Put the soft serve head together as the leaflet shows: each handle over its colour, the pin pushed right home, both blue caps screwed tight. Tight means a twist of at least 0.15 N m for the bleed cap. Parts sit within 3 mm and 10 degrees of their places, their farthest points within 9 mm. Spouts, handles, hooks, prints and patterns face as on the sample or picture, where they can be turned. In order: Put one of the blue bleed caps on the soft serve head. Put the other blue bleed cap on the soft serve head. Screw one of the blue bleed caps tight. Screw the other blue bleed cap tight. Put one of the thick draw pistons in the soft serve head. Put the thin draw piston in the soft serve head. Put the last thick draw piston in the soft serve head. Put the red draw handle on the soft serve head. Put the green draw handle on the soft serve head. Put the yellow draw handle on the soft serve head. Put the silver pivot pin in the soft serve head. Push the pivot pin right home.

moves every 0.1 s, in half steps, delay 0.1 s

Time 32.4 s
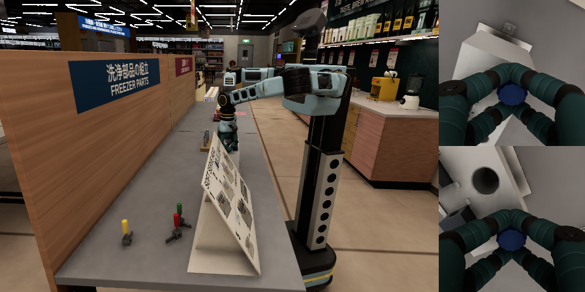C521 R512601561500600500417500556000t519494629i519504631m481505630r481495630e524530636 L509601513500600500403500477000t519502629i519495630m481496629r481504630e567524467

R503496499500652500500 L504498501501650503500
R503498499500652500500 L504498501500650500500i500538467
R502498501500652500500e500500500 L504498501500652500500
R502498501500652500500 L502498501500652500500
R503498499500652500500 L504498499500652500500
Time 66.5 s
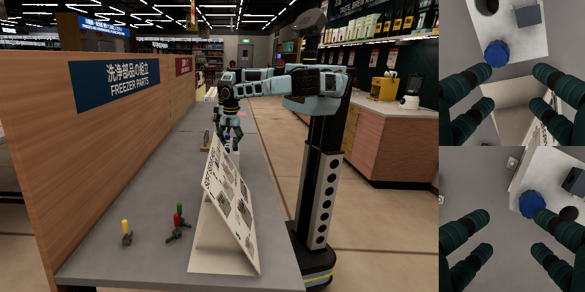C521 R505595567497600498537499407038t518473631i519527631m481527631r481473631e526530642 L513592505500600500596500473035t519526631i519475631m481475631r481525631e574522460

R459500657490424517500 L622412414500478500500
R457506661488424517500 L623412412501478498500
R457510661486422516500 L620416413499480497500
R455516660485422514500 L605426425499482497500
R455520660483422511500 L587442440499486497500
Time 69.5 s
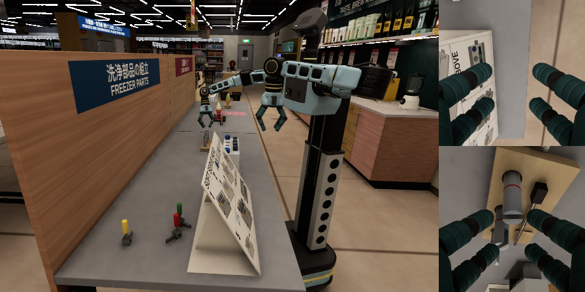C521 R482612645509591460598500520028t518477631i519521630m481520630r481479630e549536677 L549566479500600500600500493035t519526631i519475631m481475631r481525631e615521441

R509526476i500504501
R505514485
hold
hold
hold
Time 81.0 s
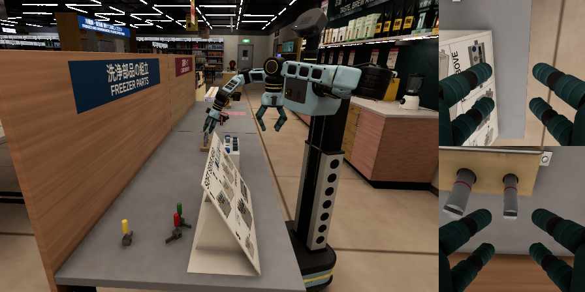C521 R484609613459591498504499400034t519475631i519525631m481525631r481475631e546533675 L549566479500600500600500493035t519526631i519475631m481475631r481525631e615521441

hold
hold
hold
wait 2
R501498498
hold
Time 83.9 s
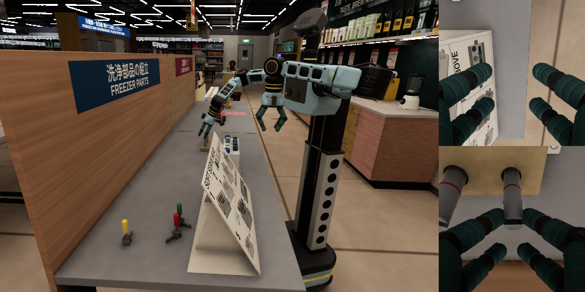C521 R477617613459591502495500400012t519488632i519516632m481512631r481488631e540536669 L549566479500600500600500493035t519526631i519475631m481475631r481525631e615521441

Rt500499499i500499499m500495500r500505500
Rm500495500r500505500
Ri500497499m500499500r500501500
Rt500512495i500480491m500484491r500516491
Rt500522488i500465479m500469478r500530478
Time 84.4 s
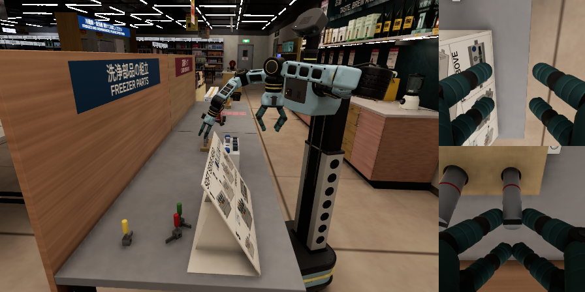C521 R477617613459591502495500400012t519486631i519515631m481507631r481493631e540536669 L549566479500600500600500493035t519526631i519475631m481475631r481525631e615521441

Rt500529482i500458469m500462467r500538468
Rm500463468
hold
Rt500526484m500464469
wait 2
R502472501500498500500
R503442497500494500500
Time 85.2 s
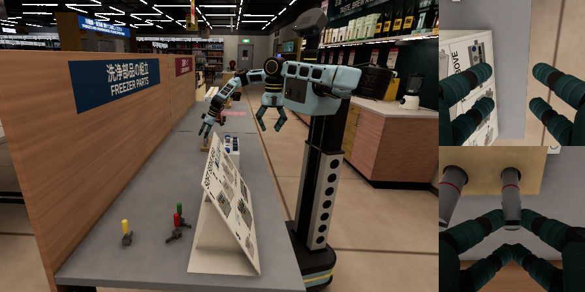C521 R477617613459591502495500400007t519489629i519512630m481505630r481495629e540536669 L549566479500600500600500493035t519526631i519475631m481475631r481525631e615521441

R508412471500478500500
R518400438500458500500
R526400403500440500500e485468488
R532408380500430500500e476466472
R535418366498426499500
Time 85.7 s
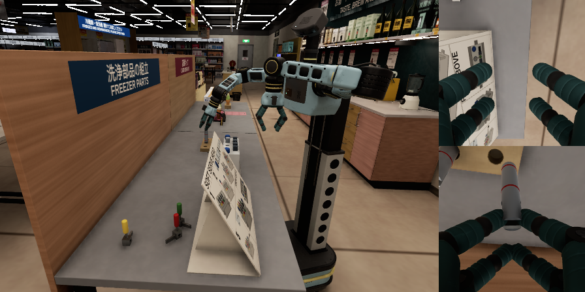C521 R479601604459591494515500401007t519489629i519512630m481505630r481495629e541531670 L549566479500600500600500493035t519526631i519475631m481475631r481525631e615521441

R535424360498424499500
R538428358498424499500
R540428357498424499500
R547432357498424499500e456476421
R553438358496424499500e459480418
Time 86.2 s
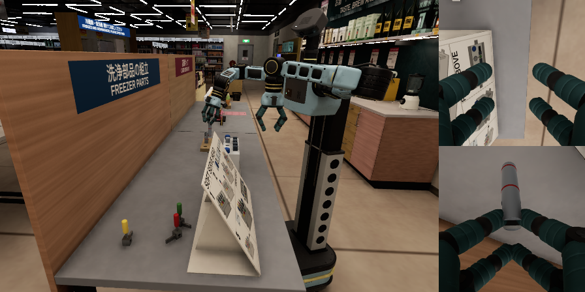C521 R487585575469591474564499423007t519489629i519512630m481505630r481495629e533526660 L549566479500600500600500493035t519526631i519475631m481475631r481525631e615521441

R563448359496422499500e463482413
R574458363496422499500
R589476370498424499500
R595496383498430499500
R579526416498446499500
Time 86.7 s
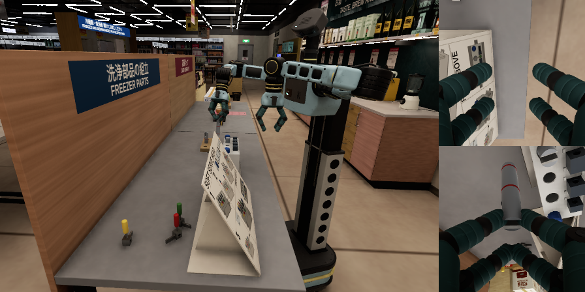C521 R500574545489591461595498468007t519489629i519512630m481505630r481495629e526522641 L549566479500600500600500493035t519526631i519475631m481475631r481525631e615521441

R552546449498464499500
R524542479498480499500
hold
hold
hold
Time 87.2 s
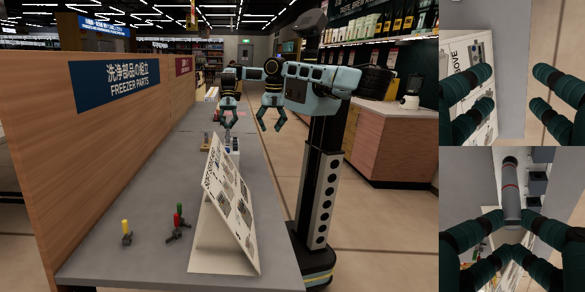C521 R511581533500591459600497495007t519489629i519512630m481505630r481495629e524526632 L549566479500600500600500493035t519526631i519475631m481475631r481525631e615521441

hold
hold
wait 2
R502498505
hold
hold
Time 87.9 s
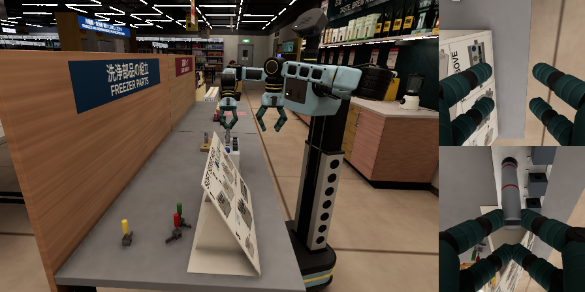C521 R511581533500591459600497495007t519489629i519512630m481505630r481495629e524526632 L549566479500600500600500493035t519526631i519475631m481475631r481525631e615521441

hold
R501500503
R501504503
R499508502499500497500
R501508503
R501508503
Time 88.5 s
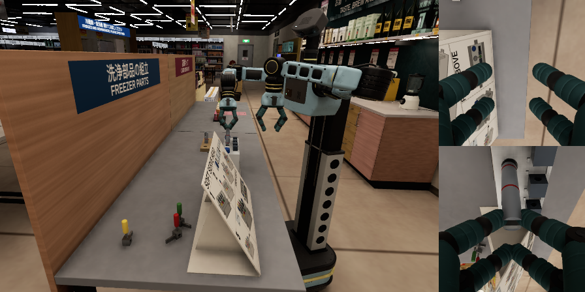C521 R511582533501591458600497495007t519489629i519512630m481505630r481495629e524527632 L549566479500600500600500493035t519526631i519475631m481475631r481525631e615521441

R501508503
R501510503
R501510503
R501510503
hold
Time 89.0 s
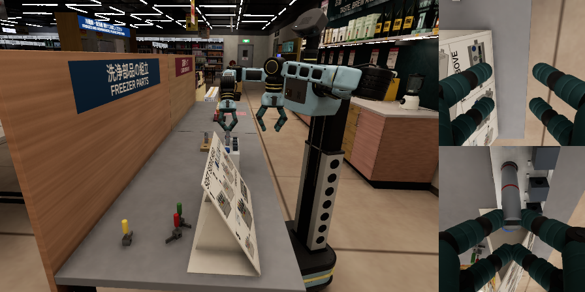C521 R511584533501591458600496495007t519489629i519512630m481505630r481495629e524528632 L549566479500600500600500493035t519526631i519475631m481475631r481525631e615521441

hold
R501502503
R501502503
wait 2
R501518503
R501536503
R501552503
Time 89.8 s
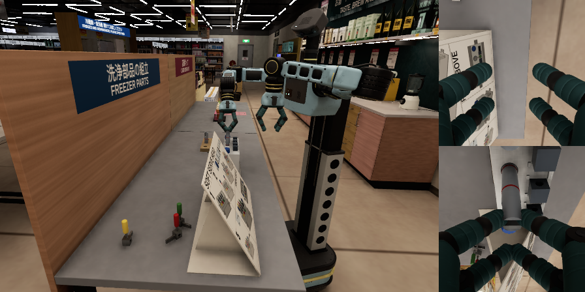C521 R511585533501591458600496495006t519489629i519512630m481505630r481495629e524529632 L549566479500600500600500493035t519526631i519475631m481475631r481525631e615521441

R501560503
R501564503
R501564503
R501558504
R501548504
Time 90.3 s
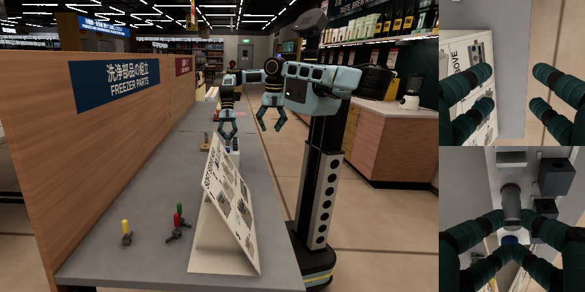C521 R511596533502591458600496495006t519489629i519512630m481505630r481495629e524534631 L549566479500600500600500493035t519526631i519475631m481475631r481525631e615521441

R501532504498500499500
hold
hold
hold
R501510503t500520490i500468480m500470479r500529479
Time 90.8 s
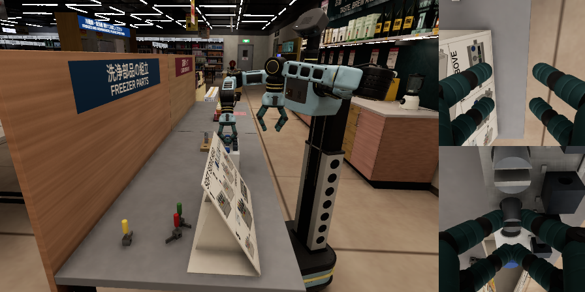C521 R511600533502591458600496495006t519489629i519511630m481505630r481495629e524536631 L549566479500600500600500493035t519526631i519475631m481475631r481525631e615521441

R501502503t500507497i500488495m500489494r500511494
R501500503t500499500i500501500m500501500r500499500
R501496503497500501500t500497500i500503500m500503500r500497500
R501490503t500496500i500504500m500505500r500495500
R503480503t500491501i500507500m500512500r500488500
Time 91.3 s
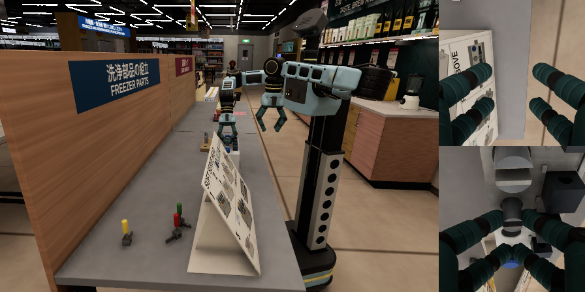C521 R511600533502591458600496495012t518487629i519515631m481507630r481493630e524536631 L549566479500600500600500493035t519526631i519475631m481475631r481525631e615521441

R503472503t500491502i500508500m500512501r500488501
R503472503t500496501i500504500
R501480503t500500501r500495501
hold
Rm500502500
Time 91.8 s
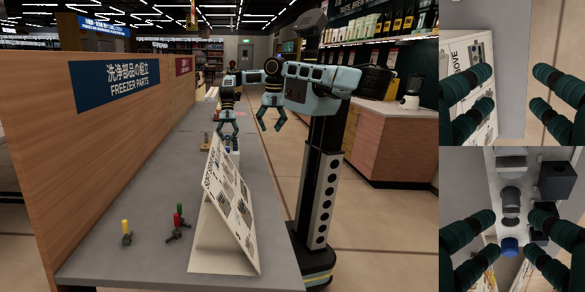C521 R511595533501590457600496495027t518479631i519522631m481519631r481481631e524534632 L549566479500600500600500493035t519526631i519475631m481475631r481525631e615521441

Rm500501500
hold
hold
R496488522500494500500t500493500i500506500m500507500r500493500
R488478547500488500500e506486538
R473472586502476501500
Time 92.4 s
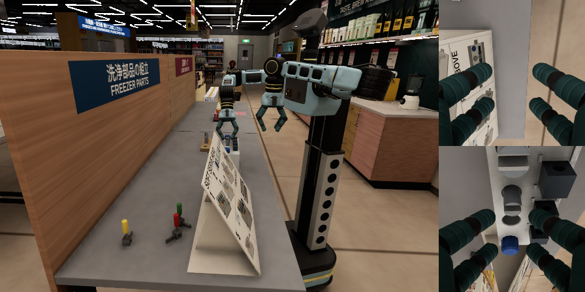C521 R511594535502590457600496497032t518476631i519524631m481523631r481477631e524534632 L549566479500600500600500493035t519526631i519475631m481475631r481525631e615521441

R461474620501466503500
R455478643501458503500
R451482655499454502500
R450488658500452500500
R450496658502452501500
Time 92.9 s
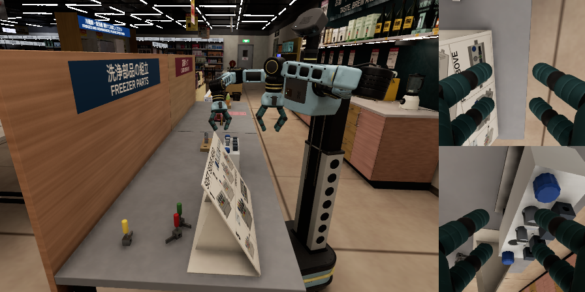C521 R502589560511591459597498522039t518473631i519528631m481527631r481473631e528532650 L549566479500600500600500493035t519526631i519475631m481475631r481525631e615521441

R450506656502452501500
R450516656501452503500
R450524656501452503500
R451534655501452503500
R454544653502454501500
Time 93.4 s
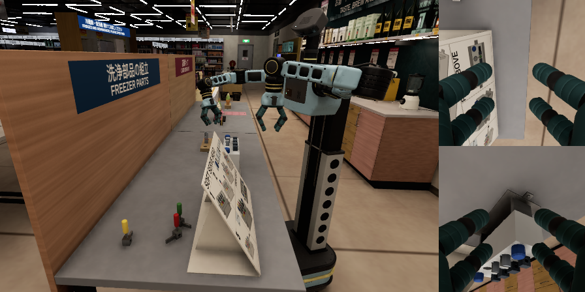C521 R491592593523591465584499554039t518473631i519528631m481527631r481473631e535534662 L549566479500600500600500493035t519526631i519475631m481475631r481525631e615521441

R452550651502454501500
R454554647501454503500
R457558640501454503500
R468562612501464503500
R479560577501474503500
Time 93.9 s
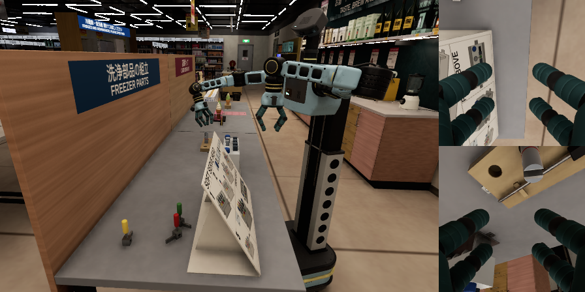C521 R481602623532591474562500578039t518473631i519528631m481527631r481473631e535537662 L549566479500600500600500493035t519526631i519475631m481475631r481525631e615521441

R491542543
R497522520
R500508506502498501500
R502502501
hold
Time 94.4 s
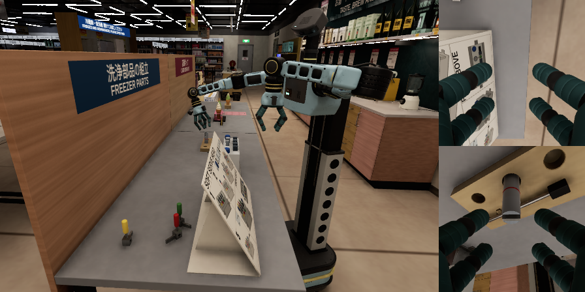C521 R478609631534591477556501583039t518473631i519528631m481527631r481473631e533541658 L549566479500600500600500493035t519526631i519475631m481475631r481525631e615521441

hold
hold
hold
R503498497
hold
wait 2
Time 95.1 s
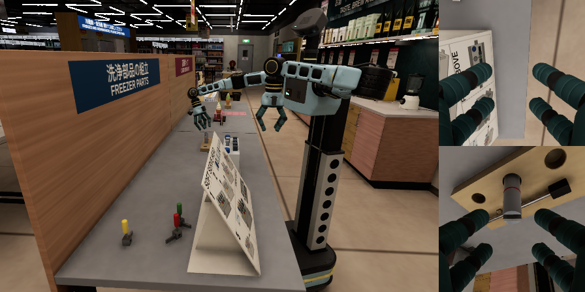C521 R479609631534591477556500583039t518473631i519528631m481527631r481473631e533541658 L549566479500600500600500493035t519526631i519475631m481475631r481525631e615521441

hold
R512508496500498500500t500502500i500497500m500497500r500503500
R519518490t500507498i500490498m500489497r500511497e504500506
R526528486t500503499i500496499m500496499r500504499
R529530483500498500500t500500501i500501500m500501500r500499500
R527528484t500498501i500503501
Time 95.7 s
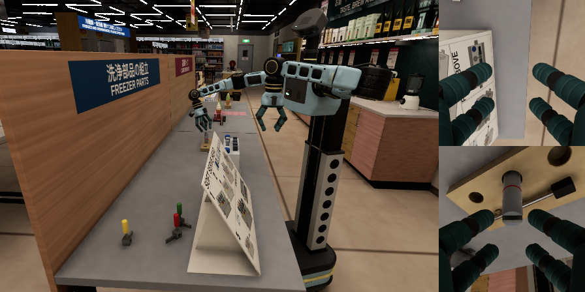C521 R481613629534591478555500584029t519477630i519522630m481521630r481479630e534541659 L549566479500600500600500493035t519526631i519475631m481475631r481525631e615521441

R524522487500498500500m500503501
R515514493i500501501
hold
hold
hold
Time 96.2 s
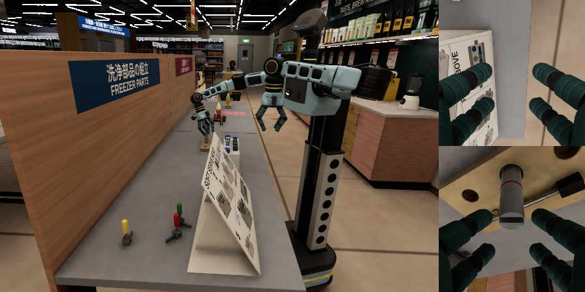C521 R485616627534591478554500584034t518475631i519525631m481525631r481475631e535542661 L549566479500600500600500493035t519526631i519475631m481475631r481525631e615521441

hold
R502500501t500505500i500495500m500496500r500504500
R500502500501500498500
Rt500505500i500495500m500496500r500504500
Rt500505500i500495500m500496500r500504500
Rt500505500i500495500m500496500r500504500
Rt500505500i500495500m500496500r500504500
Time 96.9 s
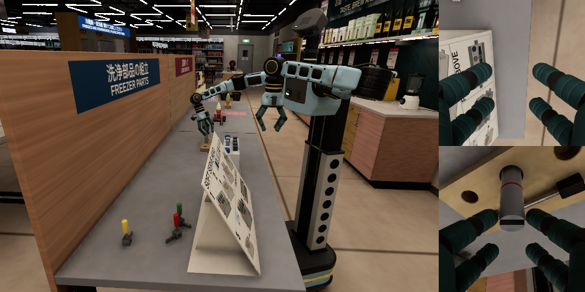C521 R484617627535591478554499584022t518481631i519520631m481521631r481480631e535542660 L549566479500600500600500493035t519526631i519475631m481475631r481525631e615521441

Rt500505500i500495500m500496500r500504500
Rt500499500i500499500m500496501r500504501
Ri500500499m500496500r500504500
Rt500499499m500495500r500504500
Rm500495500r500505500
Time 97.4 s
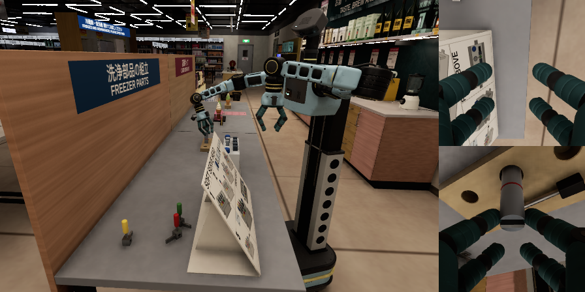C521 R484617627535591478554499584018t518483631i519517632m481515631r481485631e535542660 L549566479500600500600500493035t519526631i519475631m481475631r481525631e615521441

Rm500495500r500505500
Rm500495500r500505500
Rm500495500r500505500
Rm500495500r500505500
Rt500506498i500491497m500492496r500508496
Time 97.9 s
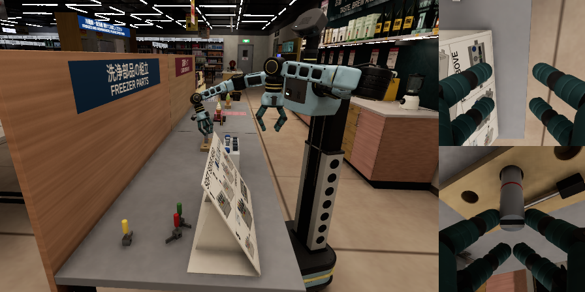C521 R484617627535591478554499584019t518483631i519518631m481508631r481492631e535542660 L549566479500600500600500493035t519526631i519475631m481475631r481525631e615521441

Rt500517493i500473488m500476485r500524485
Rt500527486i500461475m500464471r500536471
Rt500528483i500459471m500462467r500538467
Rt500527484r500537468
R502486501
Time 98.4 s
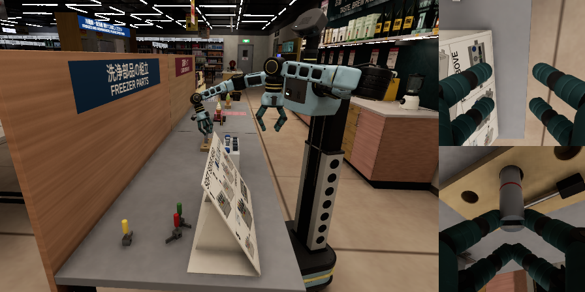C521 R484617627535591478554499584011t518487629i519514630m481505630r481495630e535542660 L549566479500600500600500493035t519526631i519475631m481475631r481525631e615521441

R502460501t500526485m500463468
R504430484500508500500
R507408456500516500500
R513400422500526500500
R516406391500532500500
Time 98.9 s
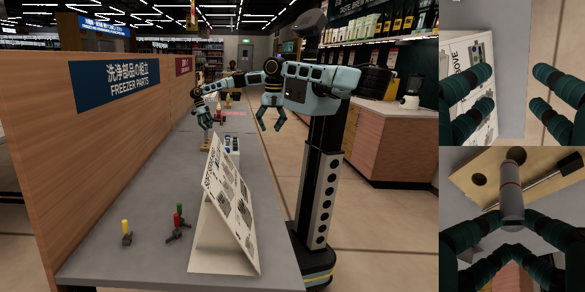C521 R485606623534591477558499581011t518487629i519514630m481505630r481495630e536539663 L549566480500600500600500493035t519526631i519475631m481475631r481525631e615521441

R518416373500538500500
R518424362498540499500
R519426358498540499500e480474472
R519430358498540499500
R521432357499540497500
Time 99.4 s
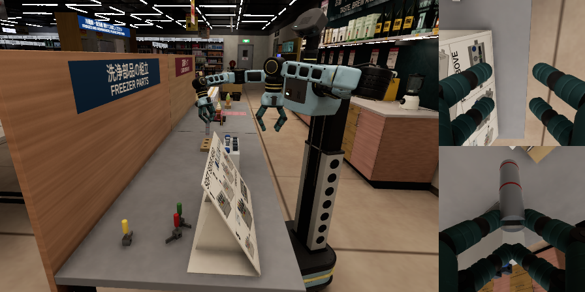C521 R488589596526591469578499563011t518487629i519514630m481505630r481495630e534534661 L549566479500600500600500493035t519526631i519475631m481475631r481525631e615521441

R524434356498540499500
R527438354498542499500
R529442353498542499500
R533448355498542499500
R538456352498540499500e475466417
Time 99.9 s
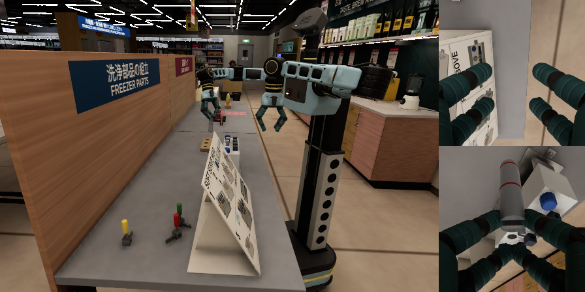C521 R492576565516591463593499537011t518487629i519514630m481505630r481495630e528528650 L549566479500600500600500493035t519526631i519475631m481475631r481525631e615521441

R548468354497540501500e479468416
R558484355497540501500
R569502361497540501500
R575520367498540499500
R567540390498534499500
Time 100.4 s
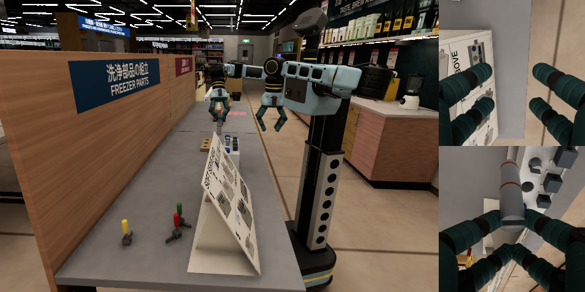C521 R503572534505591459600499509011t518487629i519514630m481505630r481495630e524522632 L549566479500600500600500493035t519526631i519475631m481475631r481525631e615521441

R547556428497524501500
R525554464497514501500
R510536489
hold
hold
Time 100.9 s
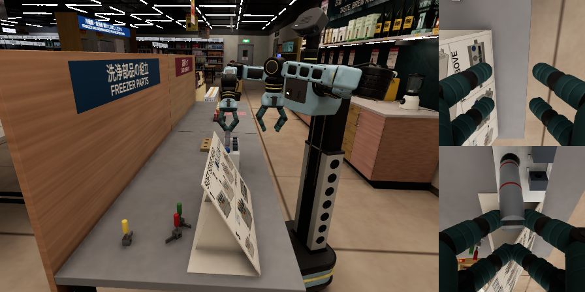C521 R511581521499591458600499495011t518487629i519514630m481505630r481495630e523524620 L549566479500600500600500493035t519526631i519475631m481475631r481525631e615521441

Rt500525486i500460470
hold
hold
hold
R500498506
hold
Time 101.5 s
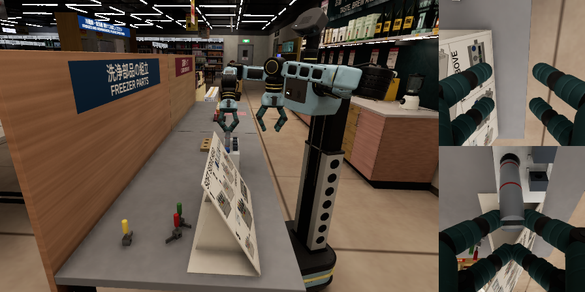C521 R511581521499591458600499495011t518487629i519514630m481505630r481495630e523524620 L549566479500600500600500493035t519526631i519475631m481475631r481525631e615521441

R500498506
hold
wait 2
R503502503
R501504503501500498500
R501508503499500496500
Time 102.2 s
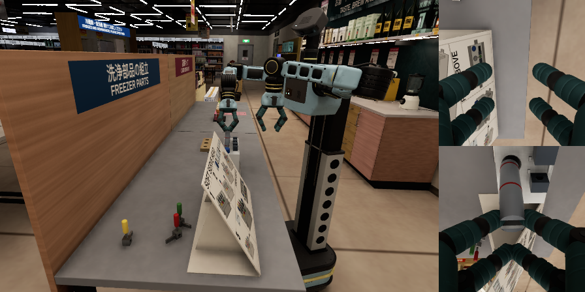C521 R510581522499591458600499495011t518487629i519514630m481505630r481495630e523524621 L549566479500600500600500493035t519526631i519475631m481475631r481525631e615521441

R501508503
R501510503
R501510503
R501510503
R503510503
